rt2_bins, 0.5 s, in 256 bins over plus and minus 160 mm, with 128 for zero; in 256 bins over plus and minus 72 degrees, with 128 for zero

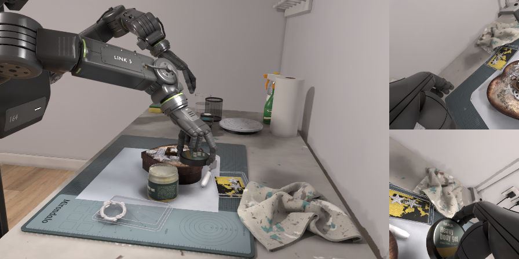R 650 -169 111, 0 0 -100, 93 -36 0, 65, tips 12 0 105, 20 77 105, 5 77 105, -9 35 48, -18 34 43. L 554 99 218, 0 0 -100, -100 0 0, 81, tips 13 10 103, 18 -89 104, 3 -90 105, -11 -90 102, -24 -88 86. Camera 720 -884 397, -10 95 -29, 99 12 5

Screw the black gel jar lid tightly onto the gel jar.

0 98 123 128 128 128 206 98 128 128 128 128 128 128 128 128 128 128 128 128 128 128 128 128 128 128 128 128 128 0 128 128 128 128 128 128 128 128 128 128 128 128 128 128 128
